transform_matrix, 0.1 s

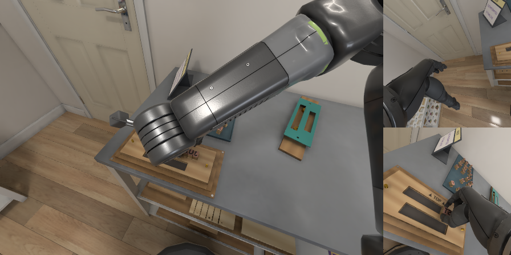R 435 -53 39, 0 0 -100, 86 -51 0, 10, tips 15 28 124, 15 62 126, 6 45 63, -10 43 56, -22 41 51. L 385 334 276, 0 0 -100, -100 0 0, 96, tips 15 12 123, 21 -106 124, 4 -106 125, -13 -107 122, -28 -104 102. Base. Head -12 35. Camera 198 -16 404, 64 -17 -75, -20 -98 5
right matrix: 0.507 0.862 0.001 0.435 0.862 -0.507 0.001 -0.053 0.002 0.001 -1.000 0.039; gripper: 0.010; thumb: 0.015 0.028 0.124; index: 0.015 0.062 0.126; middle: 0.006 0.045 0.063; ring: -0.010 0.043 0.056; little: -0.022 0.041 0.051
left matrix: 0.001 -1.000 -0.002 0.385 -1.000 -0.001 -0.003 0.334 0.003 0.002 -1.000 0.276; gripper: 0.096; thumb: 0.015 0.012 0.123; index: 0.021 -0.106 0.124; middle: 0.004 -0.106 0.125; ring: -0.013 -0.107 0.122; little: -0.028 -0.104 0.102
base: 0.000 0.000 0.000
head: -0.205 0.613

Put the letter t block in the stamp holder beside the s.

right matrix: 0.507 0.862 0.001 0.434 0.862 -0.507 0.001 -0.053 0.002 0.000 -1.000 0.040; gripper: 0.014; thumb: 0.015 0.025 0.124; index: 0.014 0.065 0.126; middle: 0.006 0.044 0.063; little: -0.021 0.041 0.052
head: -0.202 0.611
